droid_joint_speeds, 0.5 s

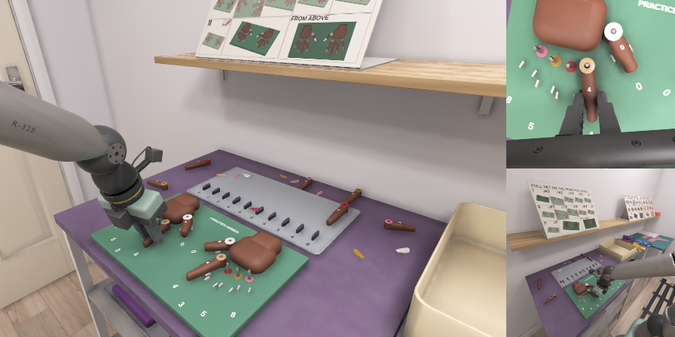R joints -11 -10 5 137 2 34 -2, 377 102 30, 30 9 -95, 29 -96 0, 16. Torso joints 299. Base. Camera 125 -398 414, 68 60 -42, 65 -76 -2

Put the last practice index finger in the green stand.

[0.01, 0.02, 0.00, -0.02, -0.02, 0.01, -0.01, 1.00, 0.000, 0.000, 0.000, 0.000]
